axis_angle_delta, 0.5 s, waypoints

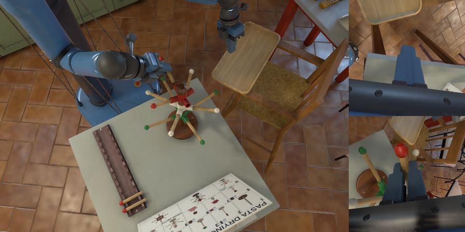R 435 -175 1104, 45 54 -71, 66 33 68, 10. L 626 57 978, 25 -16 -95, 77 -56 30, 0. Base. Camera 620 -616 1859, -13 35 -93, 96 29 -3

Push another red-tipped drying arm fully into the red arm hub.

right position: 0.4 -0.1 -0.3; rotation: 0.50 0.85 -0.15 1.2; gripper: 0.7
left position: 0.0 0.0 0.0; rotation: 0.86 0.52 -0.03 0.2
base: 0.0 0.0 0.0
